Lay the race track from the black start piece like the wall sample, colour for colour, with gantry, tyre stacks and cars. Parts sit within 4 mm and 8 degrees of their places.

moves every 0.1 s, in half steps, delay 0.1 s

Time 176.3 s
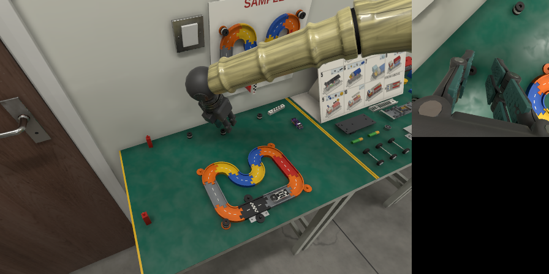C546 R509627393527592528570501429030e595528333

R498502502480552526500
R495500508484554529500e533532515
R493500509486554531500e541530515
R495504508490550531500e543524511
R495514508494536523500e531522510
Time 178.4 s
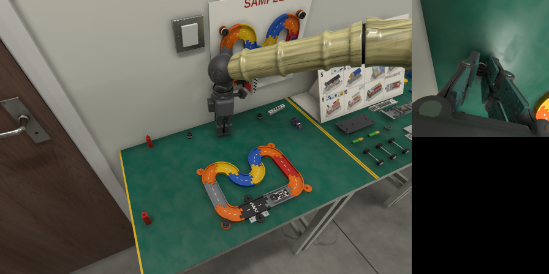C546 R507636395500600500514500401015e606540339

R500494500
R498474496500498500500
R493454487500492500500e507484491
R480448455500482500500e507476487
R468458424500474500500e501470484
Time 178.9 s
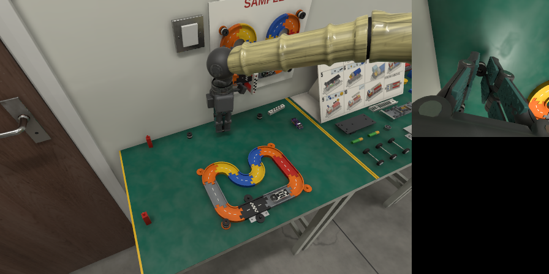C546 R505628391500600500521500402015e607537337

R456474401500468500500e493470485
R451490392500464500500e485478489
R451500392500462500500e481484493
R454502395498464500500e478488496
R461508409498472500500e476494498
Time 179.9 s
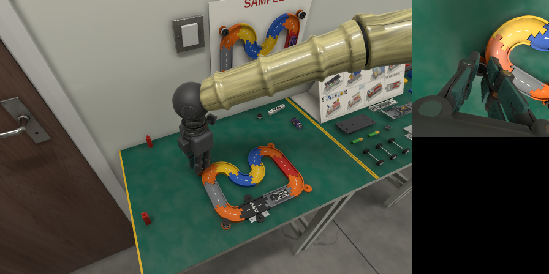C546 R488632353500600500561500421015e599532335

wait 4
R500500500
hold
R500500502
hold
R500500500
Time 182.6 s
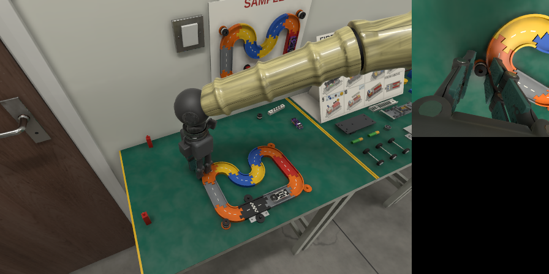C546 R488635353500600500561500421026e598534336

R498468502
R494464523502504502500e504492496
R486468547504508502504e496500500
R478482578504514504500e483512507
R472494597506518504500e471518510
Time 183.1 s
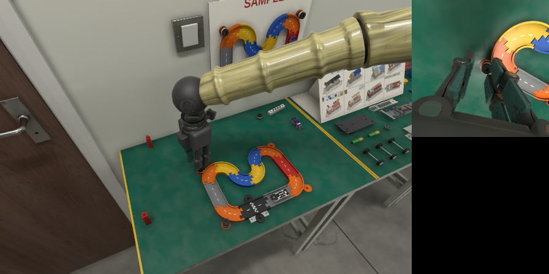C546 R486628360499600502557502418030e597533335

R470502605508520503500e465520511
R470502603508520505500e463520509
R473502590508518505500e465520509
R478504576508514503500e469522509
R484512555506510502500
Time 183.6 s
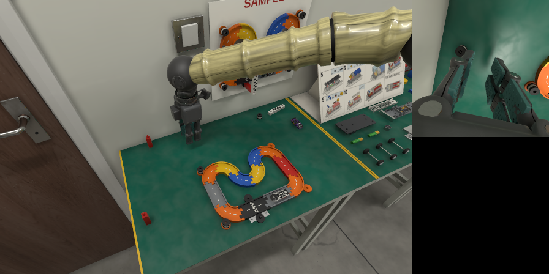C546 R479628385496600507542508410030e587539338

R491520535
R495516514
R498506504
hold
hold
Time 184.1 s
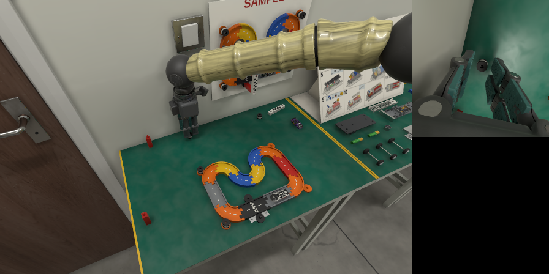C546 R477631392496599509540510409030e585541339

R500510498502502500500
R500522496
R500524496
R500518498
R500510500
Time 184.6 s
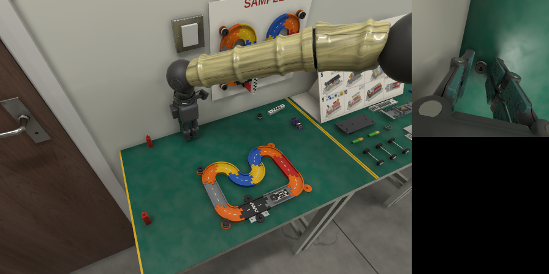C546 R477635392496599510539511408030e584542340

R500504500500500502482
hold
hold
hold
R500496498
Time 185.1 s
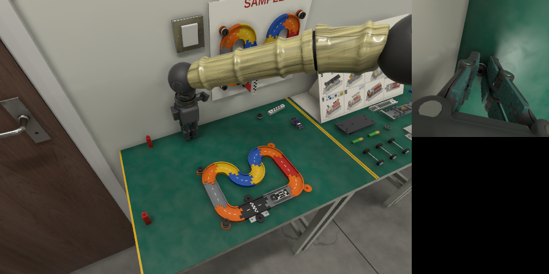C546 R477636392495599510539511408015e585543340

R506470498500508498500
R522444496498518498500e519472488
R561442489496534500500e553458484
R605460482496550500500e582448477
R631478480496564498500e596446472
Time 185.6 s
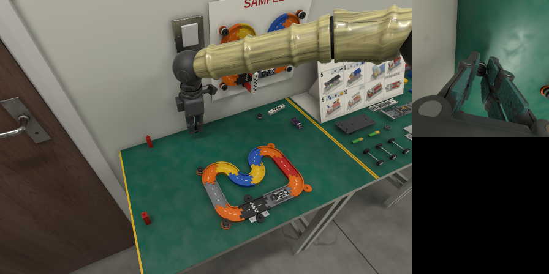C546 R490626389498600509516509402015e595534336

R636492475494572498500e600454468
R634498475492576501500e598458466
R634500475492576501500e597462462
R634498475492574501500e597466458
R634502475494570500500e599474456
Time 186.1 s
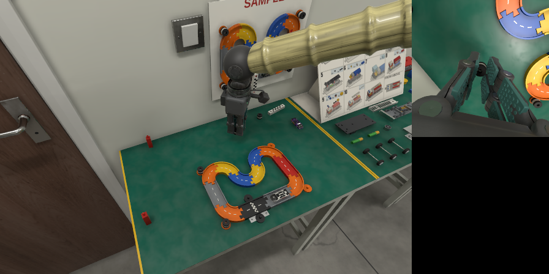C546 R525625382501600504451504413015e622522326

R621508478494558500500e589482461
R601518482496546500500e574490468
R565534489498532500500
R534542493498518500500
R510530497498508498500
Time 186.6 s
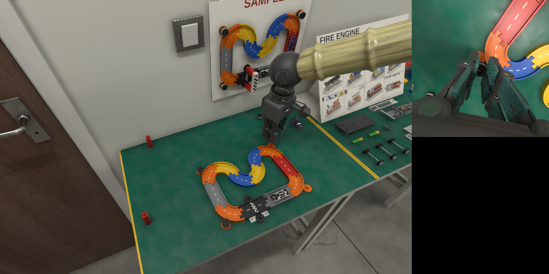C546 R547631378500600501422500437015e638521319

R502512500
hold
R500500500500500500500
hold
R500504500
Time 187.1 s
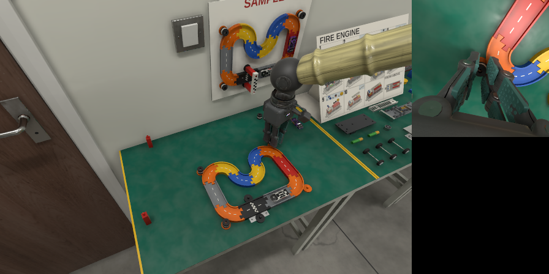C546 R548633378500600500421500438015e637521320

R502506498
R500510498
R500510500
hold
hold
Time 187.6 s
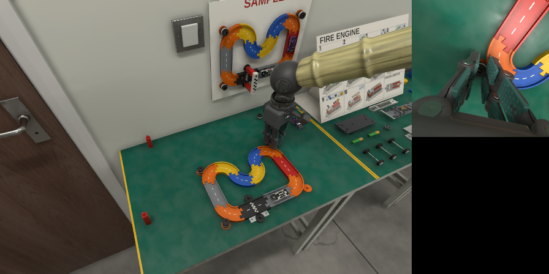C546 R548635378500600500421500438015e637522320

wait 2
R498502500
R498506500
hold
R500502498500500500511
hold
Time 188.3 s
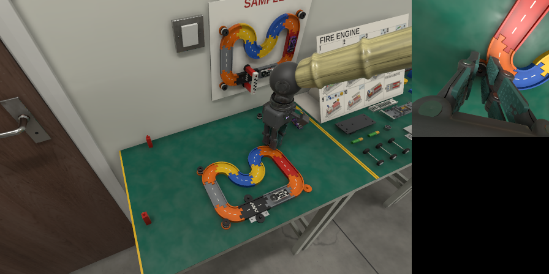C546 R548635378500600500422500438015e637522320

R500500500
hold
R500496500
R500484500
R502468504500502500500e511494491
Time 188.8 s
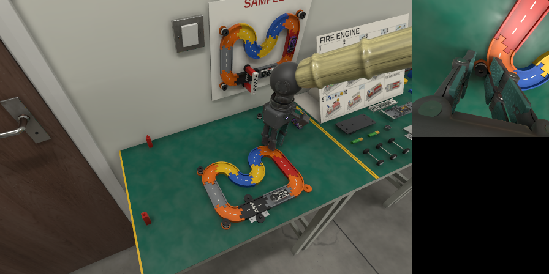C546 R548634378500600500421500438026e637521320

R524464522500508500500e521498488
R550472544500514500507e529504490
R576486570500524500500e536514493
R593496585500530500500e536520497
R591500583500530500500e530522502
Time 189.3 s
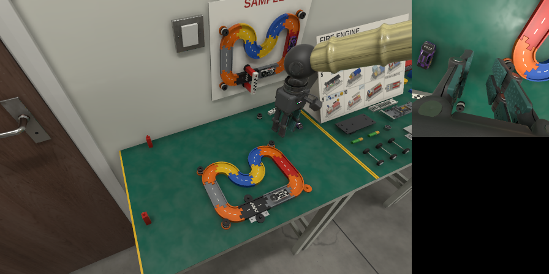C546 R563628392500600500412500452033e645523318

R580504572500526498500e522520504
R554514552502516498500
R535522533502510498500
R517516515
hold
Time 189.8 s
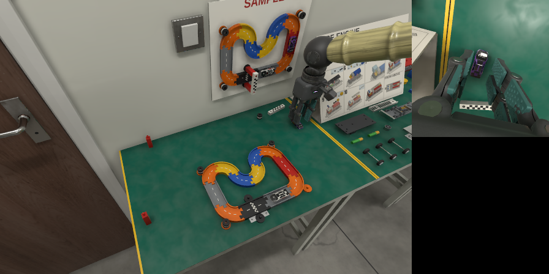C546 R577632404500600500406500465033e648528319

hold
hold
hold
hold
R496512502500502502500
R494522504
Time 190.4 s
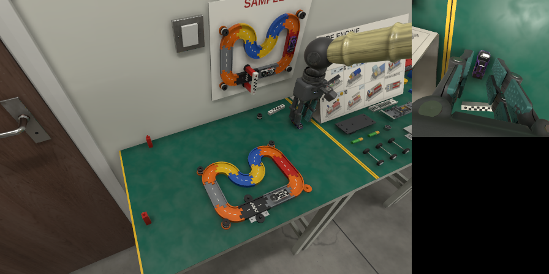C546 R577632404500600500406500465033e648528320

R498526502
R500520500
R500510498
R498504500500500500483
hold
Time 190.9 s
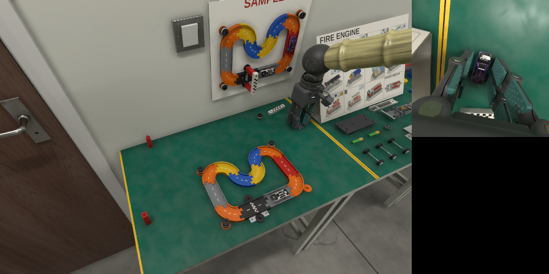C546 R576637405500600500406500466033e647530321

hold
hold
hold
hold
R500494498
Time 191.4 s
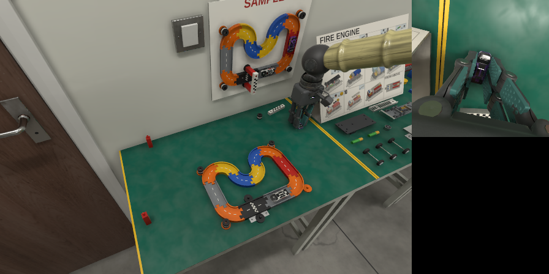C546 R576637405500600500406500466021e647530321

R497472492e505492492
R491450483e509480481
R476444448e510464469
R459456411500498498500e509454463
R449476390500496498500e505456463
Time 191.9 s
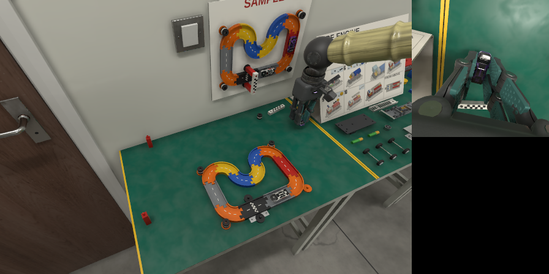C546 R573628397500600500406500466021e649523315

R446492382498494500500e501460468
R446500380e496464470
R448500382498496500500e492464475
R454506395e487472483
R461516415498498500500e483480491
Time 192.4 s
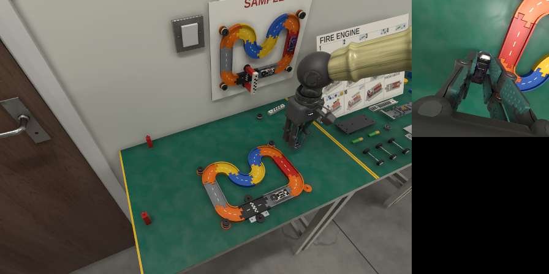C546 R559626366500600501408501462021e647512307

R474532446e484496503
R488540473
R495528490
hold
hold
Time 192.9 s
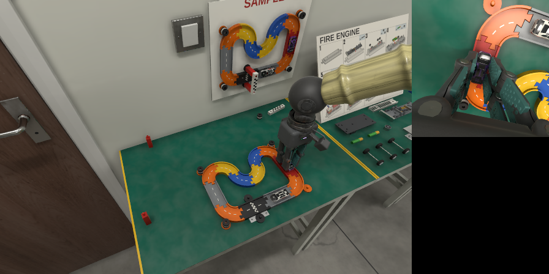C546 R554633356500600500408500461021e644512309

hold
R498506502500498500500
R498512502
R500512500500498500500
R500508500
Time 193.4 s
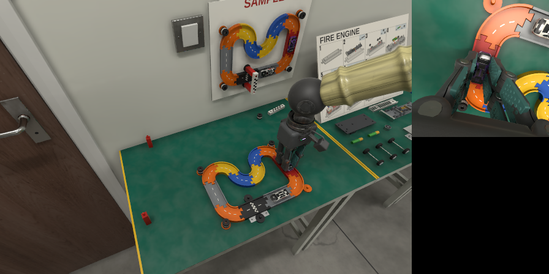C546 R554635357500600500408500461021e643513310

R500504500
R500502500500500500510
R500500500500500500509
hold
hold
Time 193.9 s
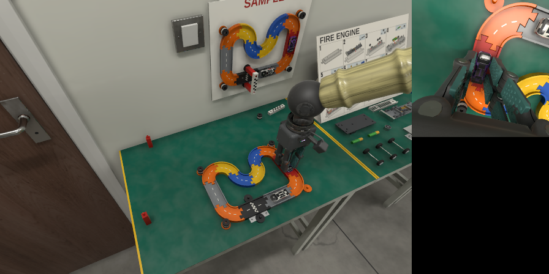C546 R554636357500600500408500460030e643513310

R500496500
R500482498
R498466504500504500500
R494458527500520500500e497490492
R488460553498538502500e484494503
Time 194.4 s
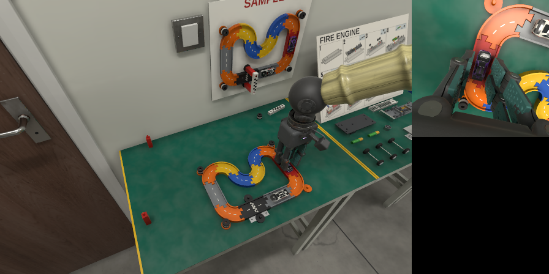C546 R554631357500600500407500463030e644511308

R484476578496556502500e467496515
R483492590496568504500e454500524
R483500590498572504500e450504526
R485502585498572504500e452502522
R490500573500572506500e455498516
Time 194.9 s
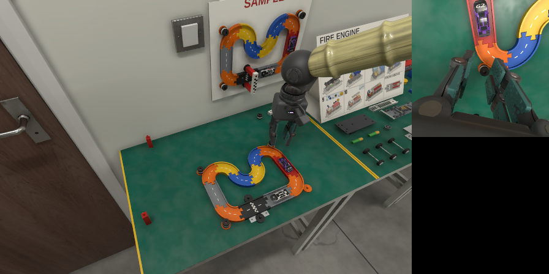C546 R550626379496600498402496518030e632512314

R493500563500572506500e461494509
R495500563502574506500e458492507
R493500567502572506500e452494508
R493502567502568506500e453496510
R493506565502562504500e451500514
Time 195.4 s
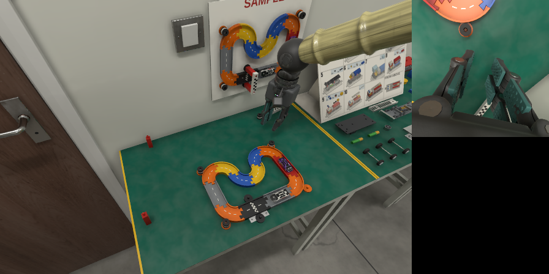C546 R549627397490599502435492575030e621511317

R482518578504546502500e444520531
R473530584502530502500e443540543
R479524558e462532531
R492508521502504500500e487512511
R500496498
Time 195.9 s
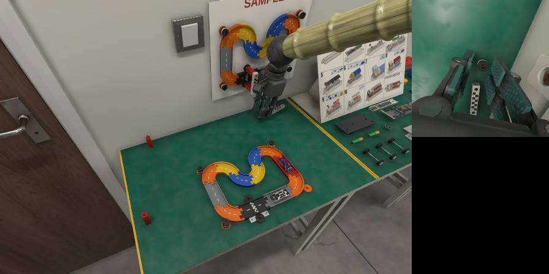C546 R544632415489599506462491592030e610517324

hold
hold
hold
R498508502
R496520506
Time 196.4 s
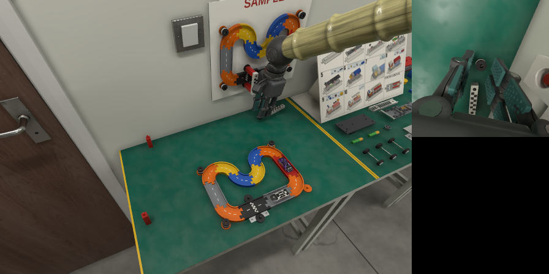C546 R544631414490599507462490592030e610517324

R496526504
R498520502
R500510498
R500504498500500500482
hold
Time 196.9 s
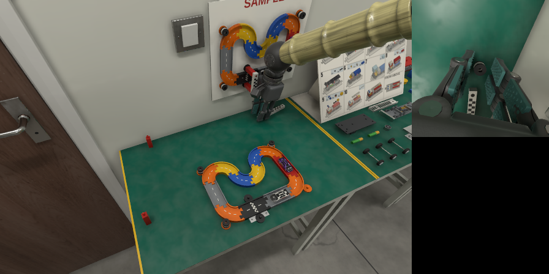C546 R544636415490599507461490592030e609519326

hold
hold
R500494498
R505472488500498500500
R510448469500496498500
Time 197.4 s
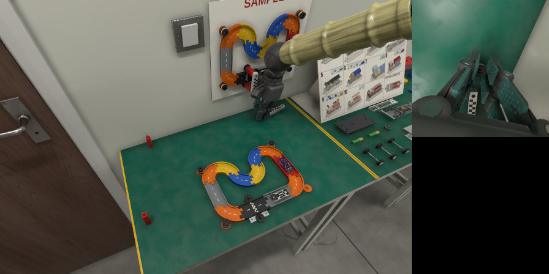C546 R544636415490599507461490592014e610517324

R519444436500494498500e532448453
R525454410498492496500e544444444
R530474393496490496500e543444440
R529492385496488494500e538450443
R530500377496488494500e537452441
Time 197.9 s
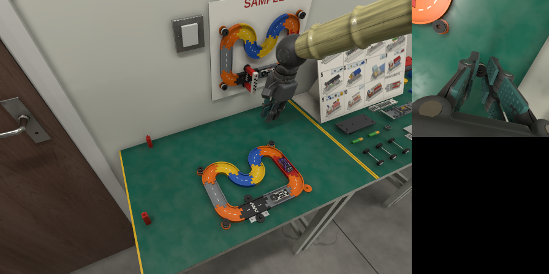C546 R550625394492600505455492589014e619503310

R534500375496486494500e535454437
R538498371496486494500e535454435
R536498371495486492500e533458435
R536500373495488492500e529462436
R534502377496488494500e527466436
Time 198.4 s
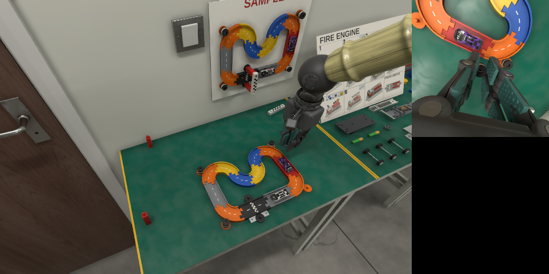C546 R559625360497600502444496583014e628491292

R529508391496490496500e520472446
R525520410498494496500e509482463
R516534445498496496500
R508540473
R501528490498498498500
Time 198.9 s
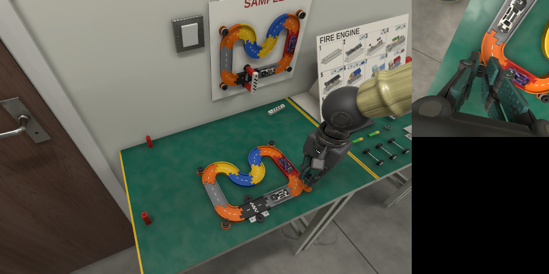C546 R565630337500600501438499579014e629486284

R500510498
hold
hold
R498506500
R498510498
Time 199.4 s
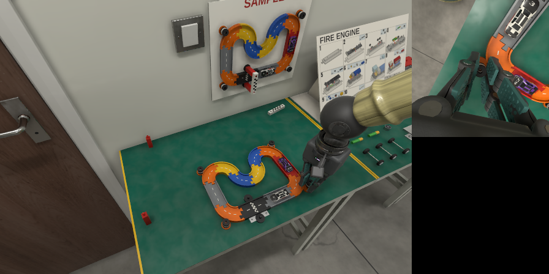C546 R565633337500600500438500578014e628487286

R500512498
R500510498
hold
hold
hold
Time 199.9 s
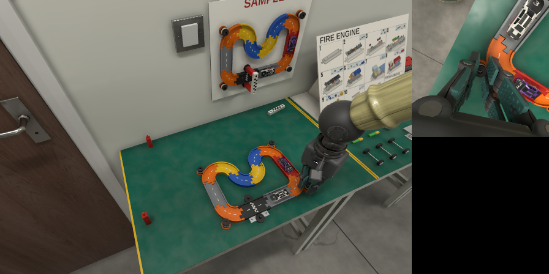C546 R565635336500600500438500578014e626487287

R500502500
R500506502
hold
R498502500500500500511
hold
hold
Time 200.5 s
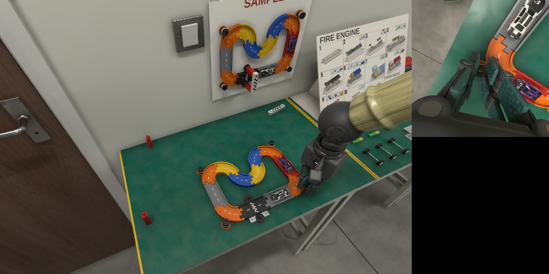C546 R565636337500600500438500578024e625487287

hold
R500498500
R500484500e517500493
R498466500
R482444505500494500500
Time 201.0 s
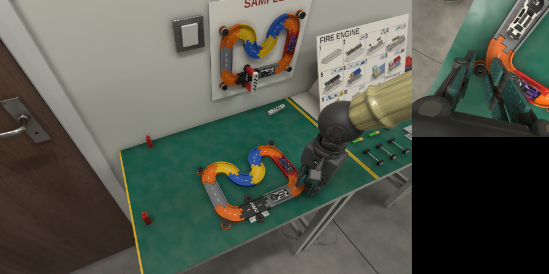C546 R565634337500600500438500578026e628487285

R459434513500486498503
R418450527502478496500e467500515
R385474537504472496500e431510546
R365492545504466498500
R363500545504462498500
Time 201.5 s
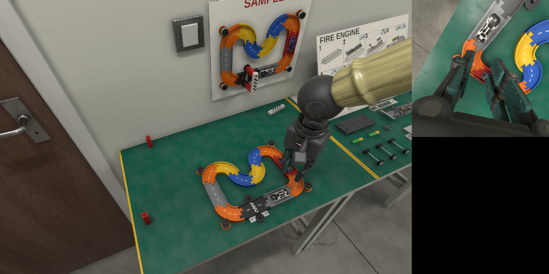C546 R546622343503600502425500566029e617487291

R363502543504460498500e405528562
R363502543506458498500e410536559
R363502545506458500500e412538555
R361502545506456500500e410542551
R361502543506456502500e411544547
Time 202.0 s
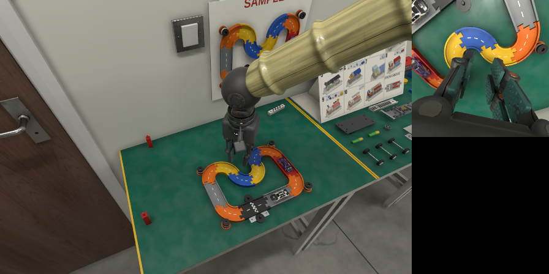C546 R510621355504600507406501534029e592496306

R363504543508458501500e413548543
R361502545508458501500e413554541
R361502545506458502500e413558537
R363502543506462502500e412560533
R365502543506466504500e412562529
